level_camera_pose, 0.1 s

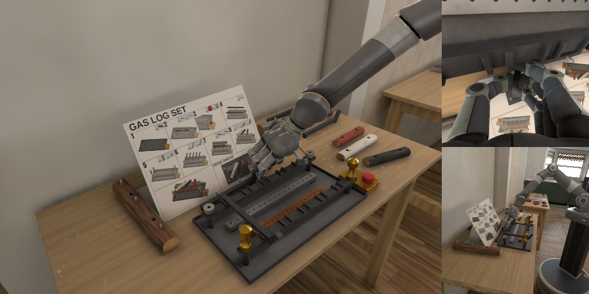R 92 592 790, -51 85 12, -75 -37 -55, 10, tips 0 -15 176, 30 5 176, 0 18 179, -30 4 175. Base. Camera 644, -3 54 84, 100 6 0
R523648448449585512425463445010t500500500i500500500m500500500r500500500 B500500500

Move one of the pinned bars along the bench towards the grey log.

R526647450449585512425463445000t500511496m500488496
